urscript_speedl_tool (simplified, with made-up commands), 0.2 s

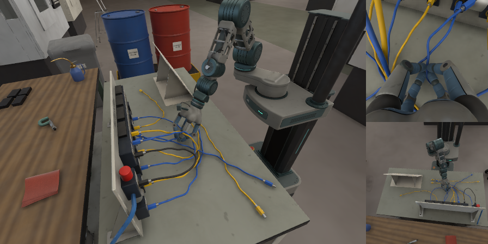R -48 587 585, -49 78 -39, 0 45 90, 8, tips 0 -14 158, 13 0 157, 0 13 157, -15 0 157. Base. Camera 632, -4 65 76, 100 6 0

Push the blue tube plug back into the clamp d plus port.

speedl(in_tool([0.031, 0.011, -0.094, 0.00, 0.00, 0.00]), a=5)
rq_move(255)
set_thumb([0.000, 0.000, 0.000])
set_index([0.000, 0.000, 0.000])
set_middle([0.000, 0.000, 0.000])
set_ring([0.000, 0.000, 0.000])
set_base([0.000, 0.000, 0.00])
